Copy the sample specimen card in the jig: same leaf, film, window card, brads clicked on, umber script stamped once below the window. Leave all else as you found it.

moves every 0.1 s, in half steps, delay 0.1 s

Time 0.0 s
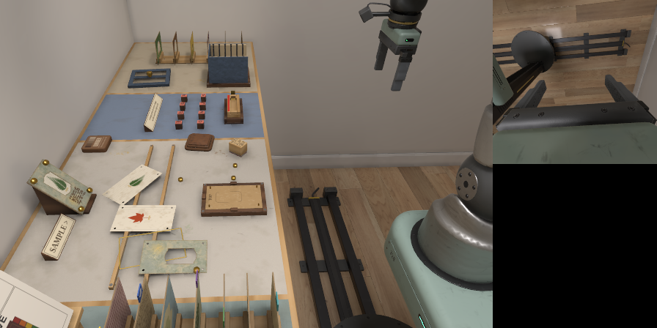C539 R590597455500600500495500600110e597498374

hold
B500496500
B500487500
B500475500
B500463500
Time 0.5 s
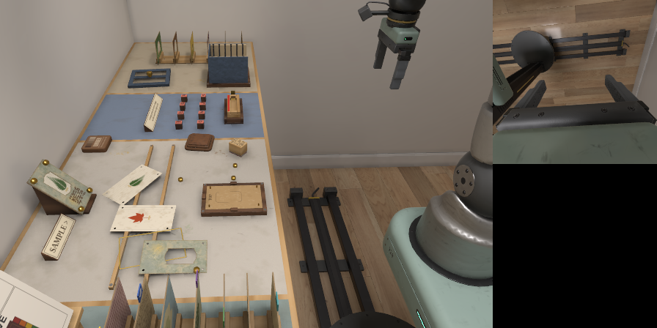C539 R590597458500600500495500600110e597498376

B500452500
B500444499
B500440499
B500437500
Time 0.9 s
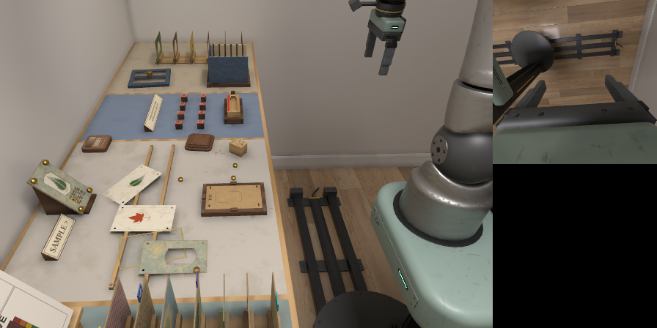C539 R589597480500600500496500600110e596498396

B500437500
B500440500
B500446499
B500454499
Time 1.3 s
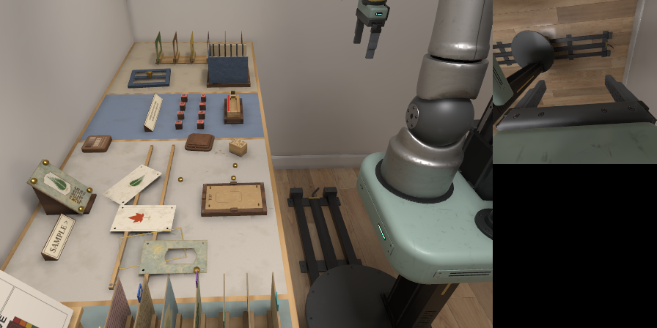C539 R588598507500600500496500600110e595498424

B500464500
B500475500
B500488500
hold
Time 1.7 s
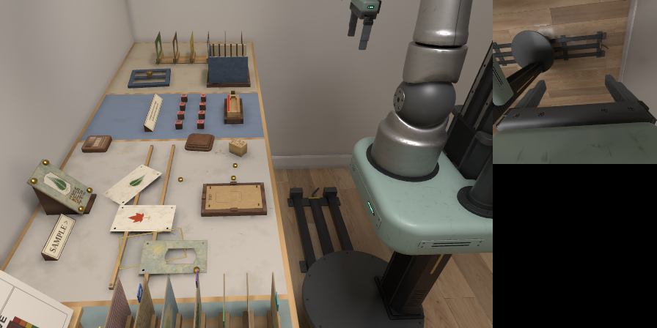C539 R588598522500600500496500600110e594498440

hold
hold
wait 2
E503501
E520509
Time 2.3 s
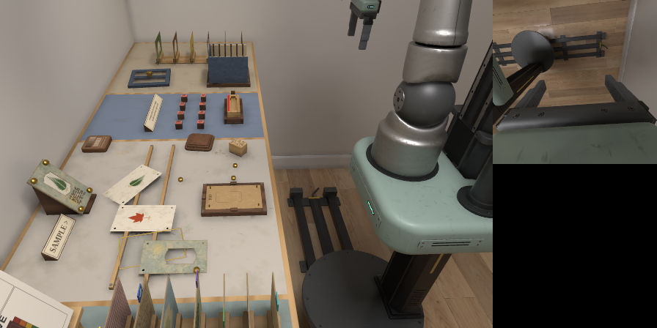C539 R587597521500600500496500600110e594498441

E551523
E585538
E611549
E623554
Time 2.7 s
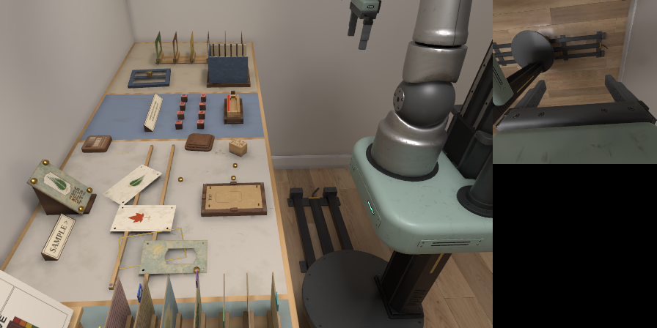C539 R587597522500600500496500600110e594498441

E618552
E595542
E560527
hold
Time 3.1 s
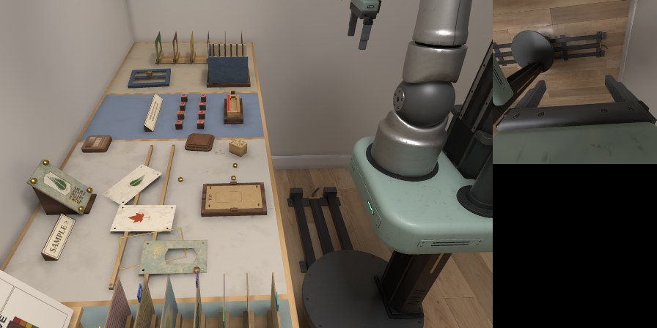C539 R587597522500600500496500600110e594498441

hold
hold
hold
hold
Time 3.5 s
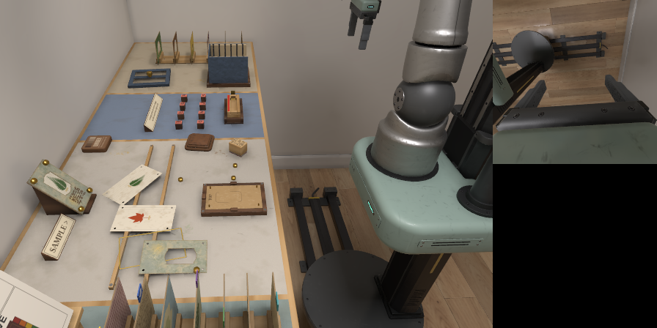C539 R587597522500600500496500600110e594498441

hold
R484504478500500500476
R466510456
R452512436
R444516424
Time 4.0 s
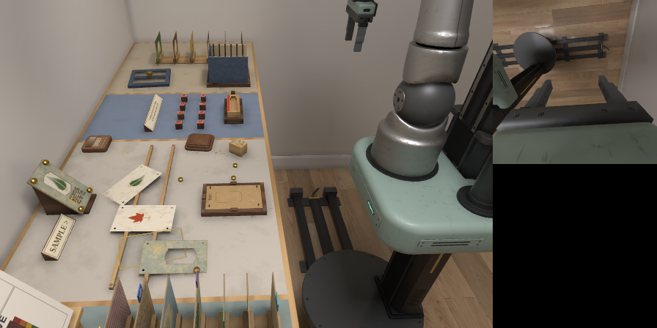C539 R583599515500600500496500600086e594497438

R438518418
R438518418
R438516418
R438516418
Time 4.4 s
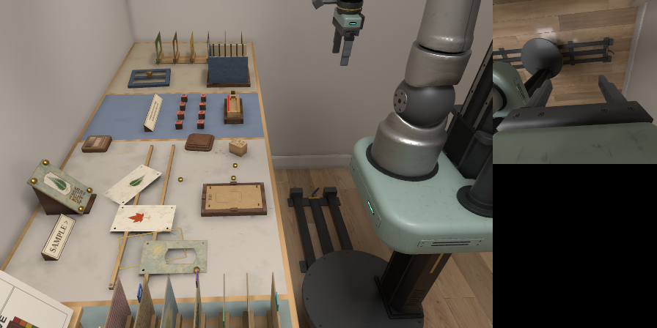C539 R569603498500600500496500600086e593495426

R438518418
R438518418
R438516418
R438516420
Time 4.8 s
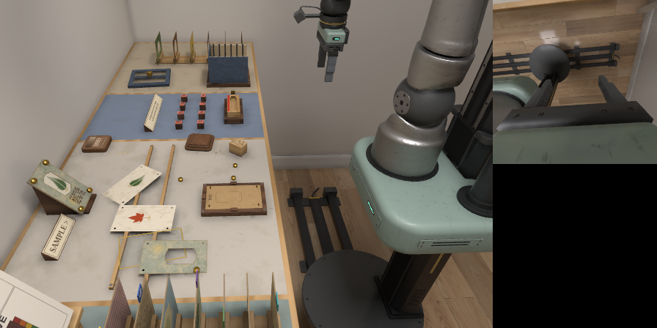C539 R555607479500600500496500600086e593495417

R438518420
R438518420
R440516418
R438516418
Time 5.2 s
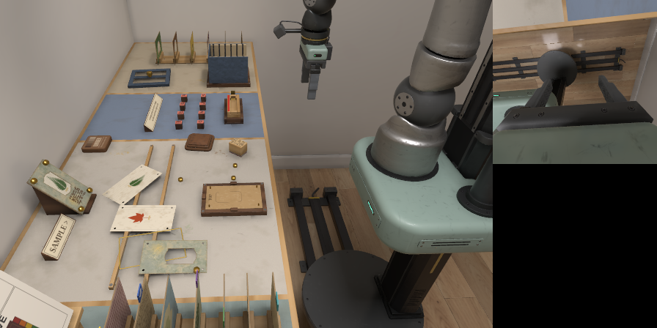C539 R542610462500600500496500600086e593495413

R438518418
R438518420
R438518420
R438518418
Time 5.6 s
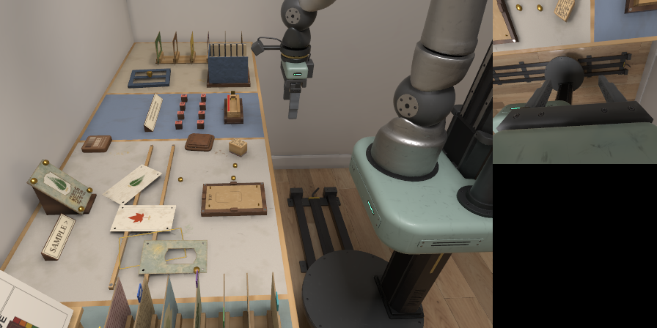C539 R528614444500600501496500600086e590495415

R438516418
R438516418
R436518418e442514546
R438518418e434518544
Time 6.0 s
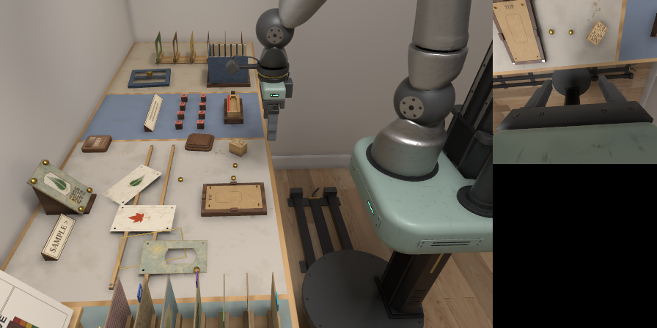C539 R514618426501600501495500600086e581496422

R440518420
R440518420
R444518428
R450518436
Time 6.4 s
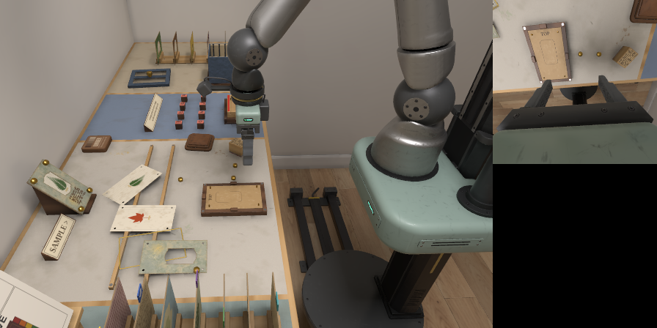C539 R501622408500600500496500600086e565501430

R456520442
R462520450
R470516462
R478510472
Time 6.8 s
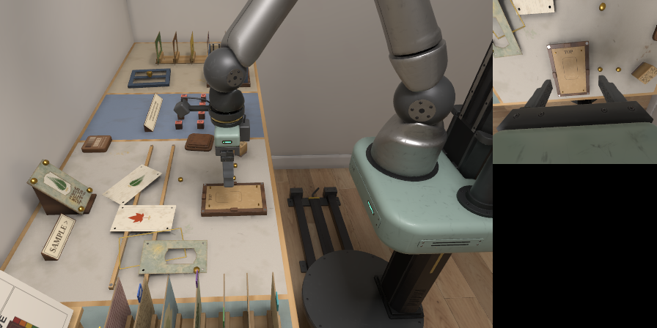C539 R492626396500600500496500600086e552506429

R488506484
hold
hold
hold
R486500506500516500500
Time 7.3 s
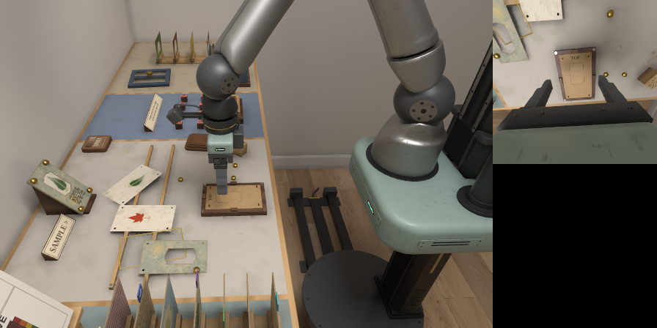C539 R490627393500600500496500600086e548509428

R470502510502536500500
R456504514502552502500
R450504518502560502500
R446504520502566500500e470520494
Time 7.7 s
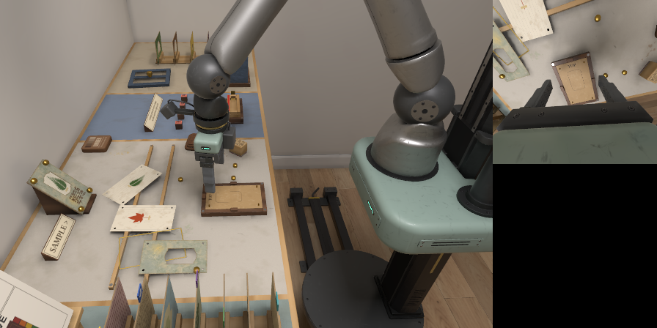C539 R484628395500600501520499598086e545510426

R444504520504566500500e468522492
R444504520504566500500e468522488
R446504520504566500500e468522486
R446506520504566500500e468524486
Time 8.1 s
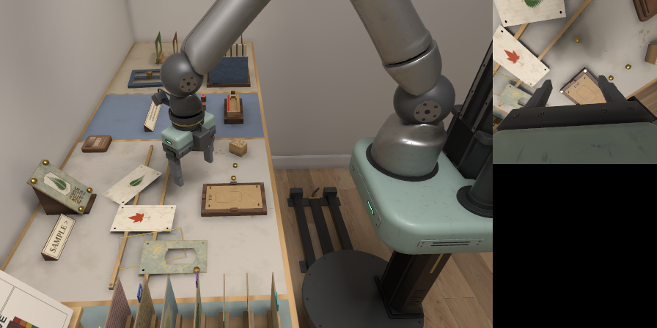C539 R472629400501600503564497576086e538515424

R446504518504566500500
R446504518504566500500
R446504518502566500500
R446504518502566498500
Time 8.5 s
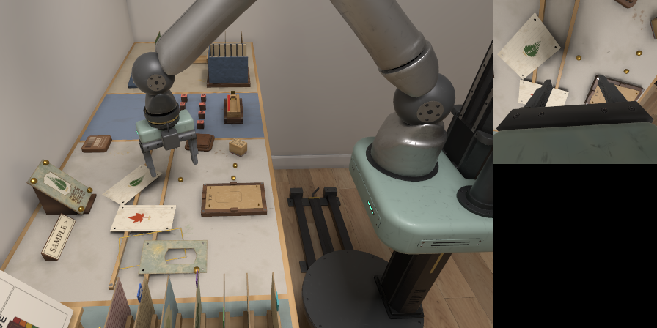C539 R460630404504600505593495535086e530521421

R446504518502566498500
R446506518502566498500
R448506518502566498500
R448506518502562498500e464546500
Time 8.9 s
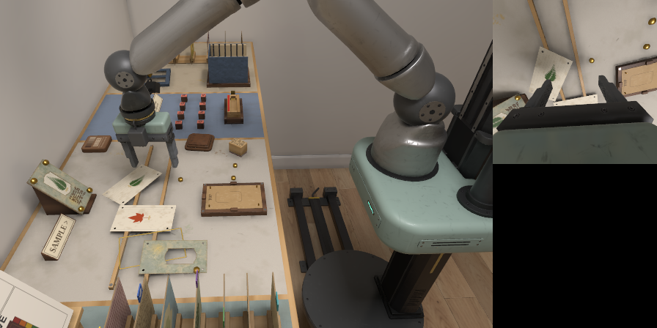C539 R448630408508600503599493485086e522529418

R452506514502558498500
R468516512500540498500
R484526504500520500500
R494518504
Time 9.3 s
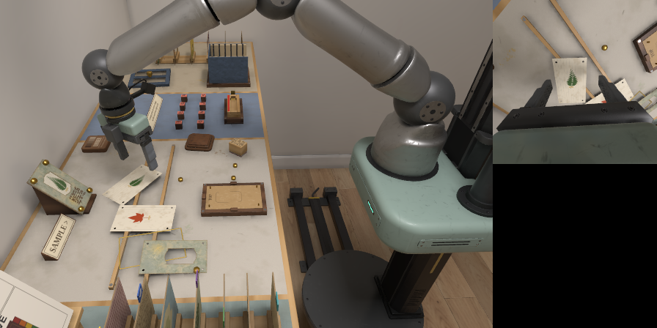C539 R438633411511599500584491447086e515539417

hold
R500500500500500500500
hold
hold
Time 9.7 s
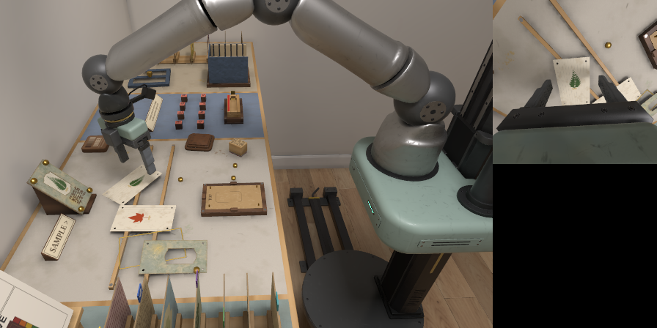C539 R438635412511599500582491444086e514541417

R498516498
R496532496500502500500
R498538498
R498532498
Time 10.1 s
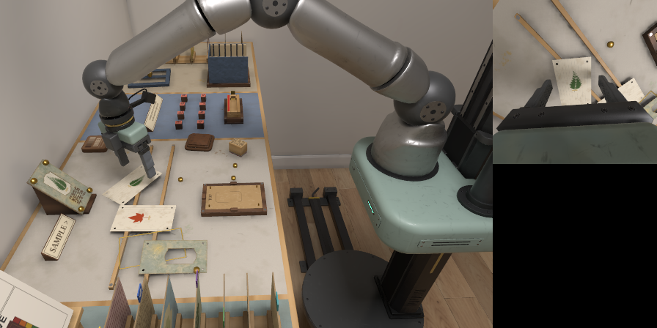C539 R437638411511599500582491443086e513543417

R498526498
R500518498
R500508500
hold
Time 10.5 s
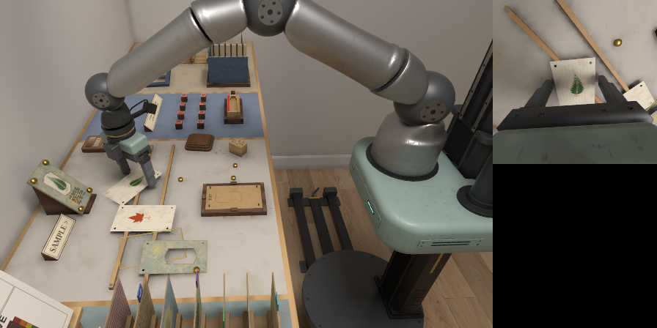C539 R437644411511599500582491443086e511545417

R500500500
hold
hold
hold
R500500500500500502489
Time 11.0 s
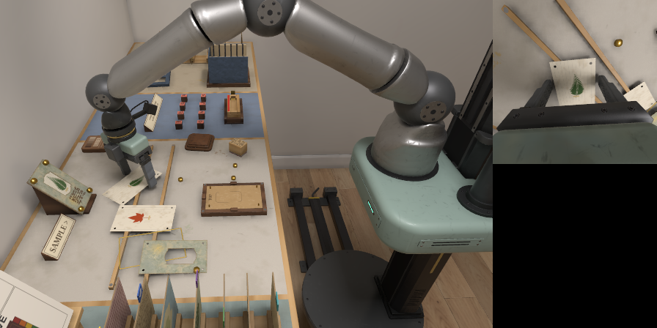C539 R437644411511599500582491443086e511546417

hold
hold
hold
R502488502
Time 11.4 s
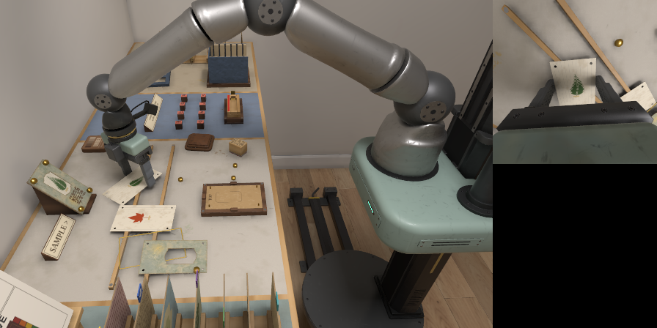C539 R437645411510600500582492443076e512545417

R502468506
R512460504500486500500
R532468494500462500500
R548482486498444502500
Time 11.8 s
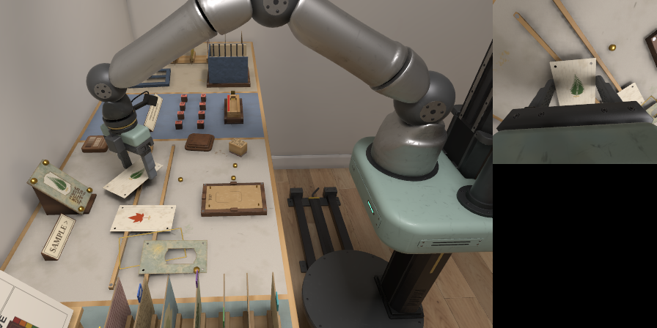C539 R439638412510600501586492450076e514541417

R552492484498438502500e534452512
R552498484500436502500e532458514
R552500482500436502500
R552500482498436502500
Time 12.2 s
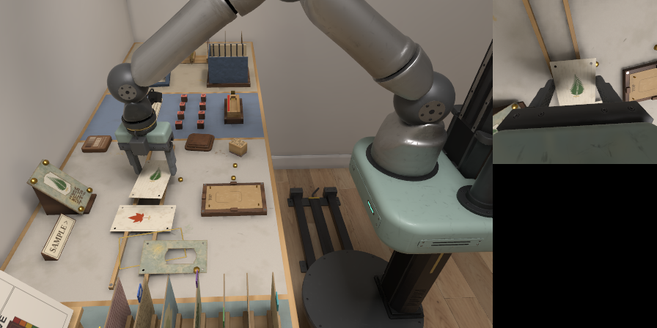C539 R450637408507600504600494495076e521531419

R552500484496436502500
R552500484496436502500
R554500484498436500500
R554500482498436500500
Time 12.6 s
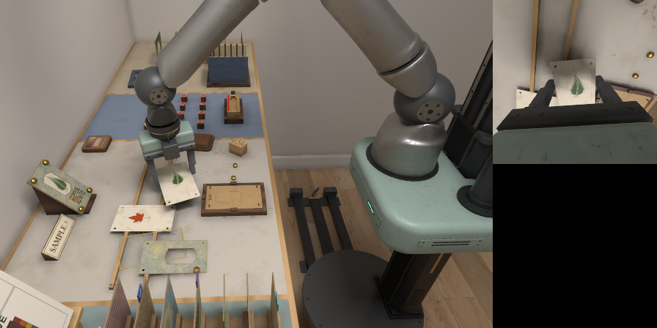C539 R462637404502600504590496543076e528523421

R552500482498438500500
R552500482496438500500
R552500482496436500500e526482522
R554498482498436500500e524484522
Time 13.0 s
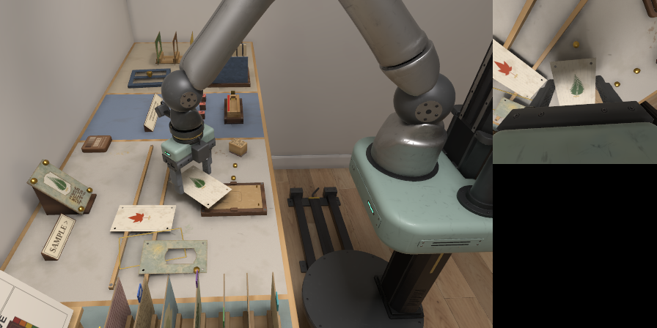C539 R474637400500600503559498580076e534517424

R554500480498436498500e522484518
R552500482496438498500
R550502484496440498500
R540506486498452498500
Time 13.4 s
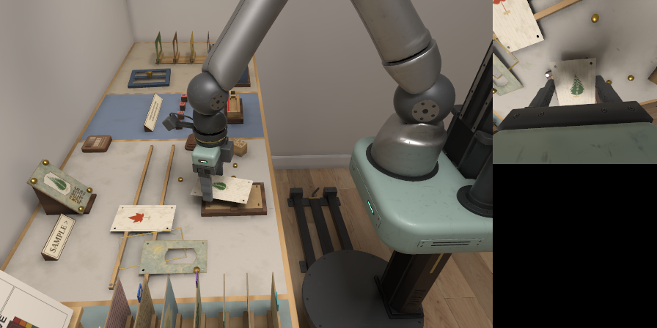C539 R485637396499600501515499599076e540514428

R524518490500472498500
R512520496500488498500
hold
hold
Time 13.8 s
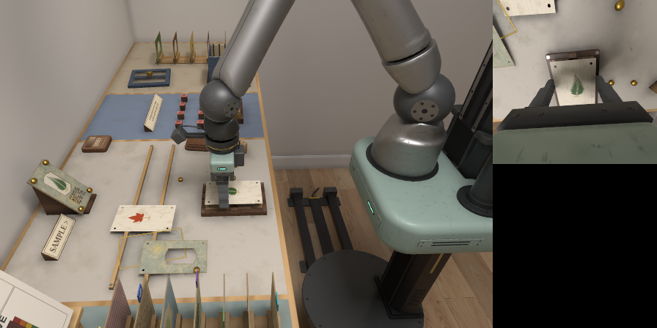C539 R490640394500600500496500600076e540514429

hold
R498506500498500500500
R500512500498500502500
R500512500
R500510500
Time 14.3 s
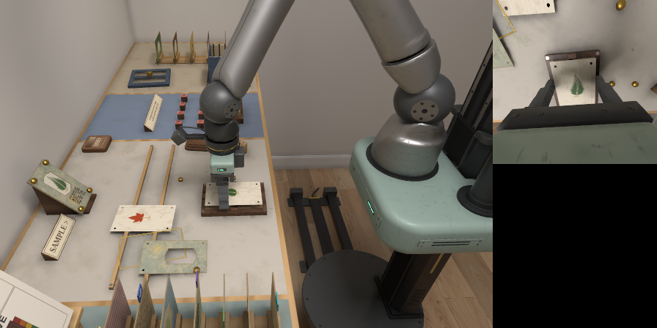C539 R490641394500600499496501600076e539514429

hold
hold
hold
R500500500500500500510
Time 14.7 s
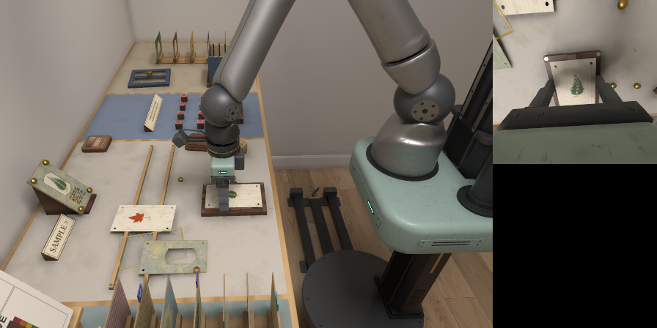C539 R490642394500600499496501600076e538515429

hold
hold
hold
R500486496
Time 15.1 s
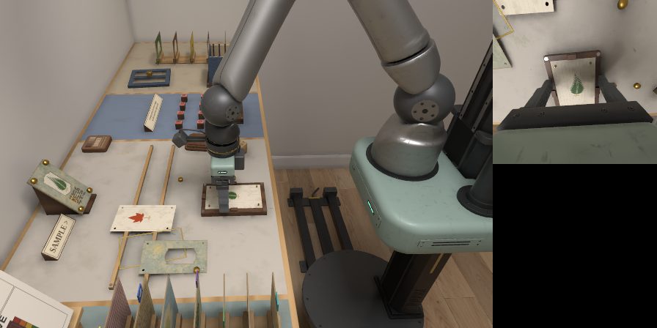C539 R490642394500600499496501600086e538515429

R498462492
R494458468500500502500
R484476432502500504500
R477492404502500504500e474514454
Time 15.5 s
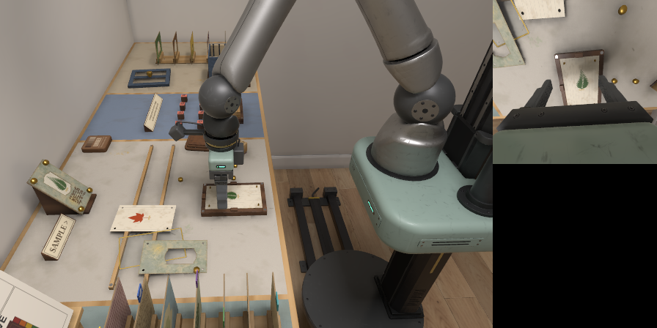C539 R489636389498600499496500600086e541512427

R475498398502500504500
R477500398502500504500
R477500396502500504500
R477500400502500506500
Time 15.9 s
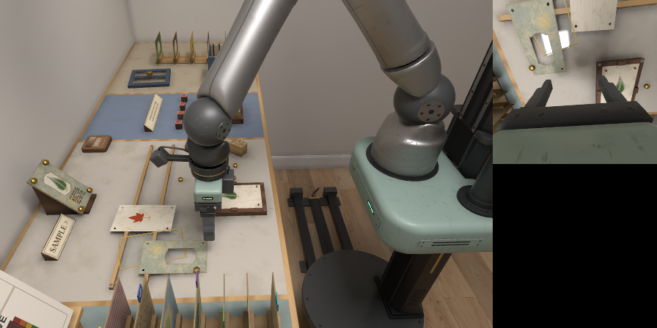C539 R484635367496600501496498600086e535516416

R477502404502500506500
R482506422
R488516454502500502500e480526472
R496518480
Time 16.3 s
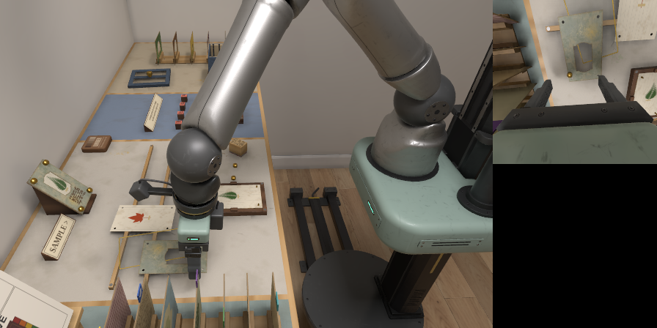C539 R479636348493600503496497600086e530522403

hold
R500502498
hold
hold
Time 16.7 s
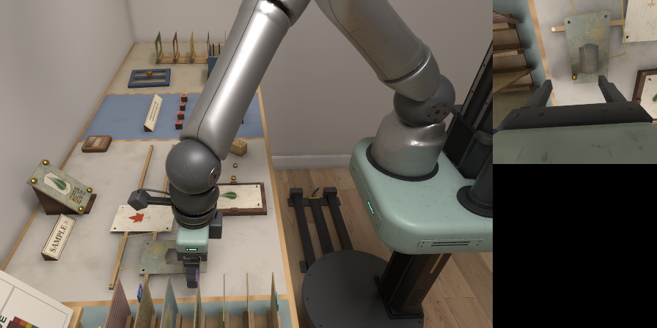C539 R479638347492600504496496600086e528525401

R500508502498498500460
R500518502498498500460
R500524500500500500460
R500522498500500502476
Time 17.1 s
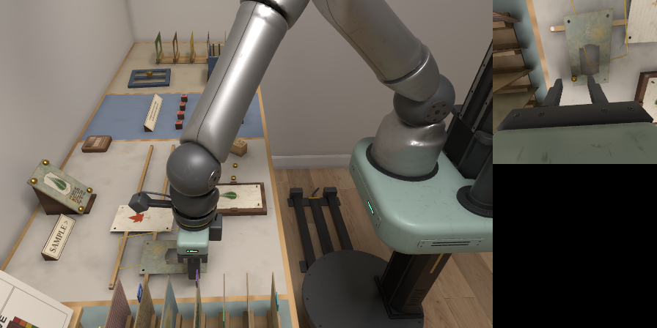C539 R479641347492600503495497600046e527525401

R500520500
R500518502500500500500
R500512500
hold
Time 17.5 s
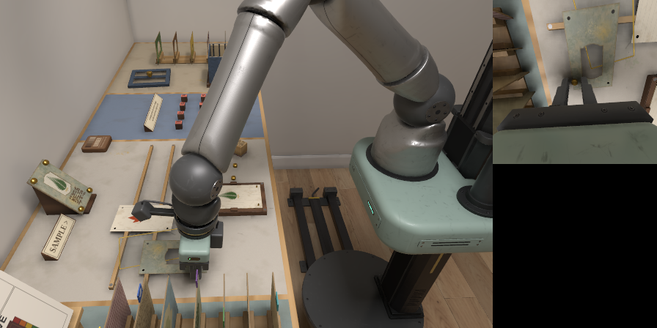C539 R479645347492600503495497600022e526527400

hold
R500500500500500500478
hold
hold
hold
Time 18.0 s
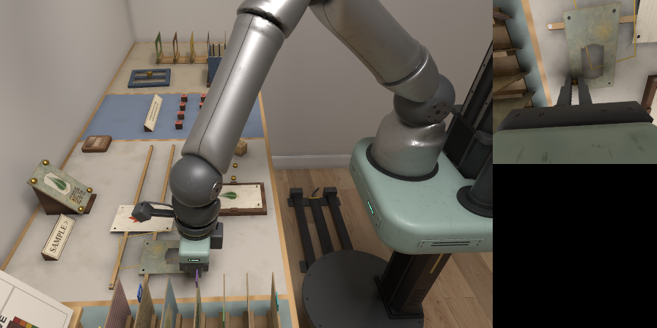C539 R479645347492600503495497600011e526528399

R502498502
R504484510
R508470522500500498500
R516478548498500494500
R524494572498500492500
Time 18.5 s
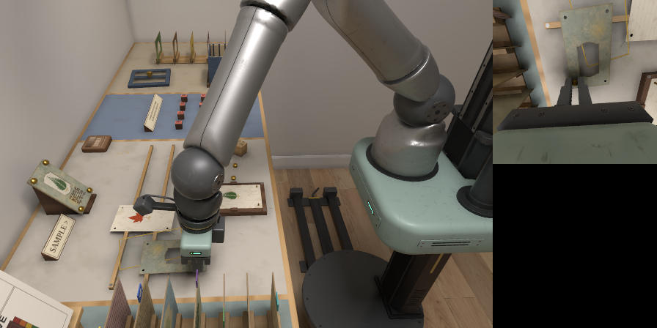C539 R480642349492600503495497600010e528525402

R528500584496500492500
R530502580496500492500
R524510564498500494500e506492546
R514518542500500496500
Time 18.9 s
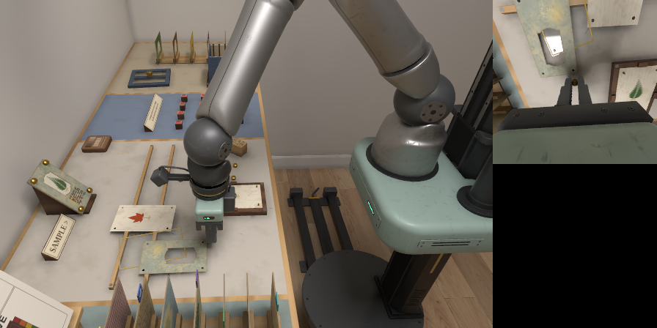C539 R486641366498600500495500600010e532520413

R508520522
R502518508500500498500
R500510500
hold
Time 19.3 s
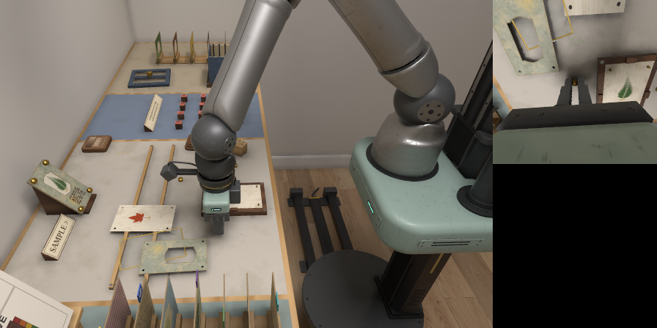C539 R488645372500600500495500600010e531520417

R500500500
hold
hold
R500500500500500500540
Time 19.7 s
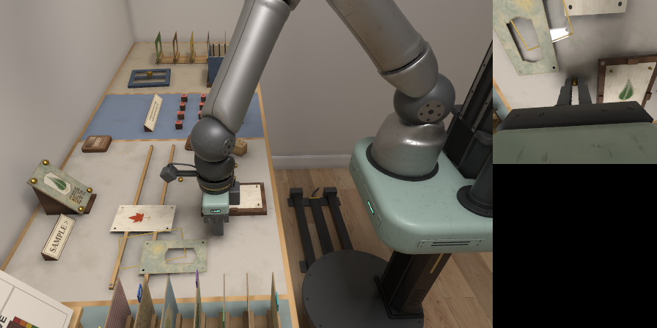C539 R488646372500600500495500600010e530521417

R500500500500500500540
R500500500500500500526
hold
R500488500
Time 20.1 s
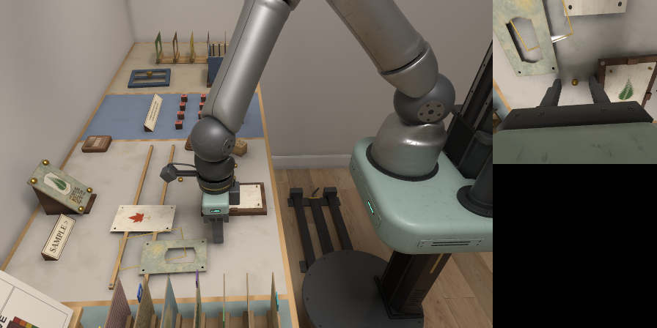C539 R488646372500600500495500600054e530521417

R500466500
R492446496500498500500
R478436492500496502500
R456444484502494502500
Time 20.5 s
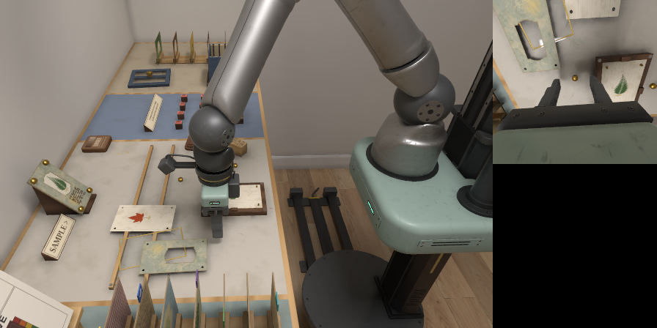C539 R487639372500600500494500600054e534518418

R432466476502490502500
R416488468502488502500
R410498468504486504500
R410500466504486504500e448554480
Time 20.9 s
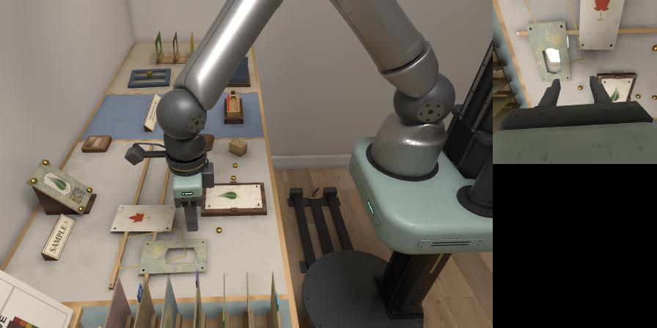C539 R474631367498600501488499599054e530521416

R410502466502486504500
R412502470502488506500
R418502470502488506500
R436510476500490504500
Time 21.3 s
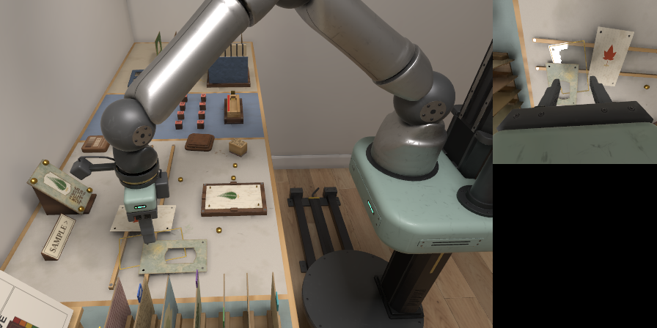C539 R454631360495600503478496597054e519533411

R464520486500494502500
R486518494
R496510498
hold
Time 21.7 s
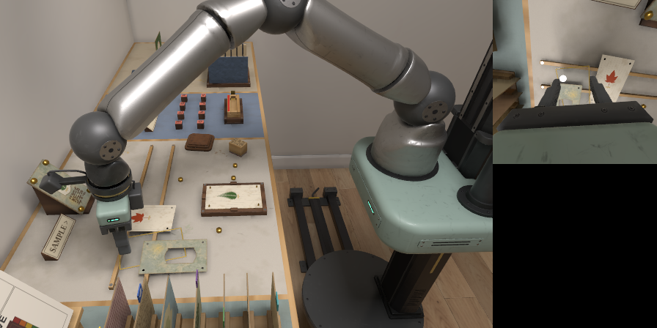C539 R445634356494600503473495596054e514541407

R502500500
hold
hold
R524502500500504500532
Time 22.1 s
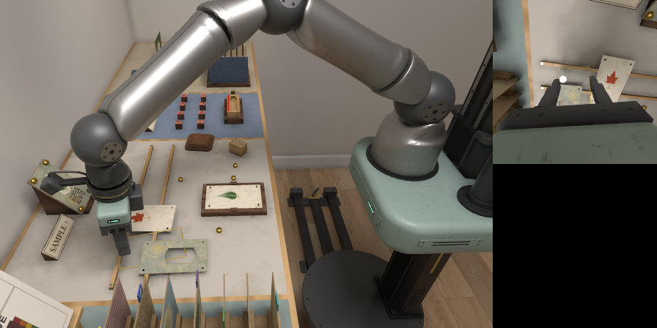C539 R445634356494600503473495596054e514541407

R552502498500510500500
R578502498498514500500e532452512
R592504498498516498500e538448512
R596504497498516498500e540450506
